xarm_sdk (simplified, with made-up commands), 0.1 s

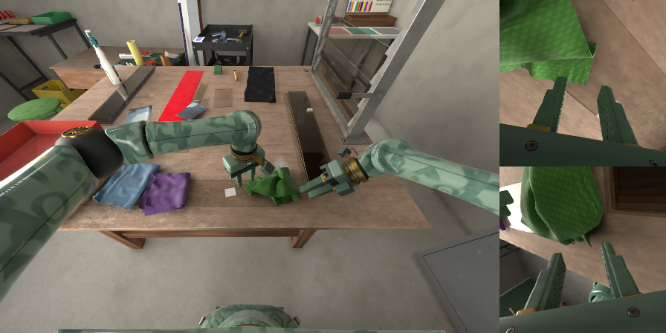R 453 -176 56, -2 69 -72, 5 -72 -69, 40. L 505 16 46, 1 0 -100, -52 85 -1, 34. Base. Head 0 50. Camera 182 0 498, 64 0 -77, 0 -100 0
right.set_servo_cartesian([453.2, -176.1, 55.9, -136.0, -1.3, 2.6])
right.set_gripper_position(306)
left.set_servo_cartesian([504.5, 15.5, 46.2, -179.5, 0.7, -148.5])
left.set_gripper_position(263)
base.move(0.0, 0.0, 0.0)
head.move(0.1, 50.0)

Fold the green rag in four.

right.set_servo_cartesian([453.2, -176.1, 55.8, -135.9, -1.3, 2.6])
left.set_servo_cartesian([506.1, 8.5, 39.6, -179.4, 0.2, -149.5])
